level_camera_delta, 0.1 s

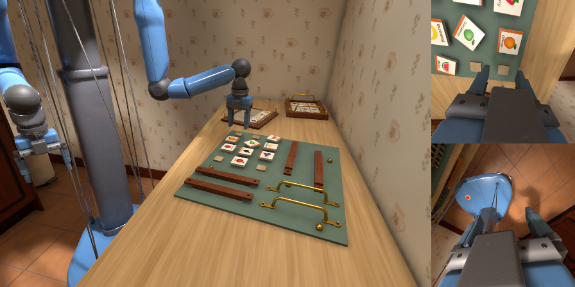R -500 397 606, 0 100 0, -77 0 -63, 94. L 96 368 919, 1 100 0, -89 0 45, 58. Base. Camera 1233, 0 44 90, 100 0 0

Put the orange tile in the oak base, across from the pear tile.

L480500462499497500500 B500500500
